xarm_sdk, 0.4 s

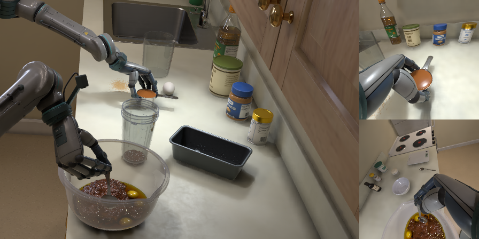R 505 -369 217, 79 8 -60, -18 -91 -36, 0, tips 15 43 121, 22 53 121, 4 52 124, -12 55 117, -27 62 107. L 694 299 35, 32 -41 -85, -85 -53 -7, 59, tips 15 -11 123, 22 -85 123, 4 -84 123, -12 -78 120, -28 -79 107. Camera 393 -1357 916, 22 84 -49, 98 -17 14
right.set_servo_cartesian([505.2, -368.8, 217.3, -148.9, -45.1, -34.4])
right.set_gripper_position(0)
right.move_thumb(15.1, 42.8, 120.8)
right.move_index(21.7, 53.5, 120.7)
right.move_middle(4.0, 52.4, 124.1)
right.move_ring(-11.8, 54.6, 117.1)
right.move_little(-26.9, 62.0, 107.2)
left.set_servo_cartesian([694.1, 299.4, 34.6, -175.6, -31.0, -60.4])
left.set_gripper_position(540)
left.move_thumb(15.3, -10.6, 122.6)
left.move_index(21.6, -85.2, 122.8)
left.move_middle(4.2, -84.3, 122.9)
left.move_ring(-12.4, -77.9, 119.7)
left.move_little(-27.9, -79.2, 106.5)

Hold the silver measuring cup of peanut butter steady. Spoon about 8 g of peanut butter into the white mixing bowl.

right.set_servo_cartesian([527.5, -321.4, 243.2, -163.8, -48.7, -9.4])
right.set_gripper_position(5)
right.move_thumb(21.1, 77.8, 97.8)
right.move_index(18.9, 30.6, 109.7)
right.move_middle(6.0, 32.4, 112.1)
right.move_ring(-11.8, 54.4, 117.0)
right.move_little(-26.9, 63.0, 107.2)
left.set_servo_cartesian([694.5, 299.6, 33.9, -175.5, -31.0, -60.5])
left.set_gripper_position(405)
left.move_thumb(15.3, -28.6, 119.6)
left.move_index(21.0, -70.3, 122.7)
left.move_middle(4.5, -81.3, 122.2)
left.move_ring(-12.4, -77.6, 119.7)
left.move_little(-28.0, -79.0, 106.6)
